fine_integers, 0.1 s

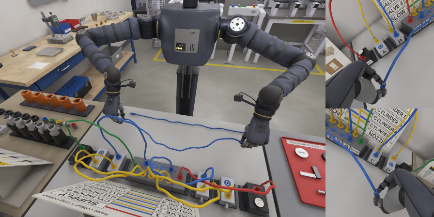R 498 -251 108, -16 11 -98, 98 -9 -17, 2, tips 15 34 124, 16 58 125, 6 45 62, -10 43 56, -22 42 51. L 505 309 100, -16 -9 -98, -99 5 16, 2, tips 15 -34 124, 16 -58 126, 6 -45 63, -11 -43 56, -22 -42 51. Base. Camera 940 94 674, -69 -20 -70, -24 97 -4
49796,-25068,10770,-21859,-19818,647,194,1453,3446,12367,1591,5772,12494,615,4509,6249,-1002,4289,5561,-2188,4171,5104,50513,30907,10008,20503,-21346,-749,195,1491,-3438,12450,1579,-5750,12584,649,-4517,6260,-1056,-4287,5577,-2213,-4182,5067,0,0,0

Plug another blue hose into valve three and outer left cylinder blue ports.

51016,-23873,10902,-21173,-18921,-834,0,1621,4452,12064,1757,4781,12133,610,4509,6236,-1012,4310,5520,-2130,4095,5138,51699,30541,10046,19657,-20346,620,0,1614,-4626,12121,1798,-4420,12075,646,-4524,6259,-1078,-4311,5553,-2171,-4180,5059,7,0,-3
